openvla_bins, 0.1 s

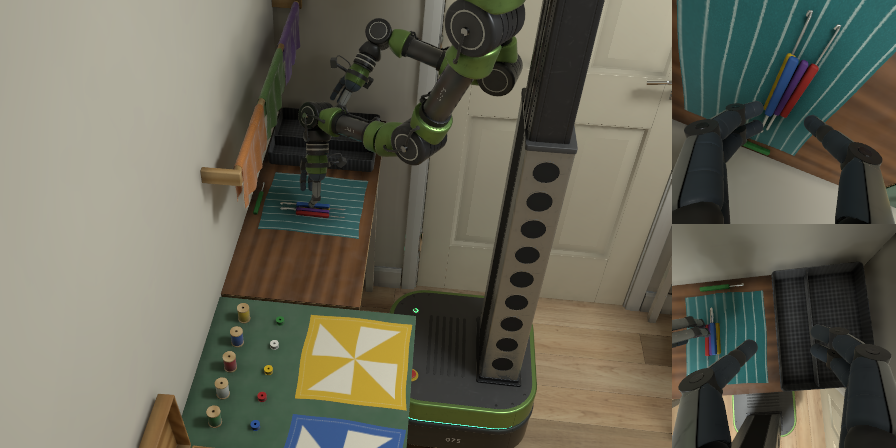R -1 -339 2278, -50 59 64, 13 -67 73, 59, tips 0 -39 145, 12 37 147, -12 37 147. L -73 -82 2211, -17 67 72, 22 74 -63, 45, tips 0 31 145, 12 -31 147, -12 -31 146. Base. Camera 1506, 0 -74 -68

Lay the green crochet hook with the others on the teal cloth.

128 128 128 128 128 128 119 128 128 128 128 128 128 128 128 128 126 128 127 132 118 121 91 128 128 128 128 128 128 128 128 128 128 128 128
